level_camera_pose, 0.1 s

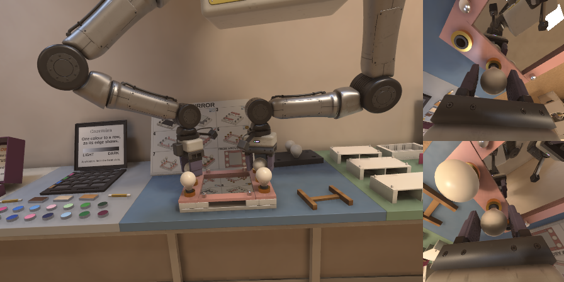R 129 274 742, 0 100 1, -91 0 42, 54. L -85 273 755, 0 100 0, 51 0 -86, 54. Base. Camera 361, -2 24 97, 100 8 0
R532569435500600501409500542054 L479568439500600500551500414054 B500500500

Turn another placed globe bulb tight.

R532568435501600500400501494054 L479568439500600500585500448054
